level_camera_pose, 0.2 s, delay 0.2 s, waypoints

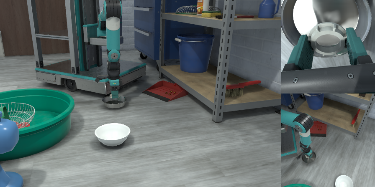R -158 533 1465, 0 100 1, -18 -1 98, 56. Camera 607, 0 34 94, 100 0 0
R460633616500600501482499598056

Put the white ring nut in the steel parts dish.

R460636616500600500483500598045
